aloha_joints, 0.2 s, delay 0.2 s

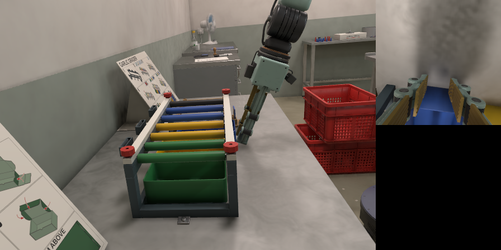R joints -32 58 97 -59 13 89, 849 424 34, 37 -1 -93, 1 100 0, 45. Torso joints 235. Base. Camera 903 1301 372, 13 -94 -32, -99 -10 -9
[-0.550, 1.004, 1.694, -1.034, 0.232, 1.546, 0.26, 0.235, 0.000, 0.000, 0.000]

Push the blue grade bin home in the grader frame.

[-0.530, 1.024, 1.628, -0.912, 0.245, 1.400, 0.26, 0.235, 0.000, 0.000, 0.000]
